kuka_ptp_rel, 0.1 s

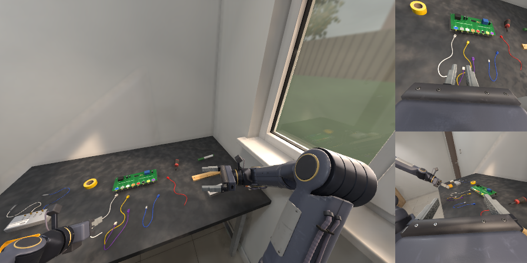R joints 32 14 -3 113 68 84 51, 425 -229 206, 42 90 -7, 90 -43 -12, 110. L joints 37 9 31 125 37 6 119, 483 213 104, 68 -30 -67, -23 -95 19, 21. Torso joints 405. Camera 56 -36 648, 82 -35 -46, -40 -92 0

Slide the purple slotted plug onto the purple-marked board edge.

L: PTP_REL {A1 -9.32, A2 0.39, A3 -8.42, A4 -0.16, A5 -3.78, A6 -0.97, A7 5.17}
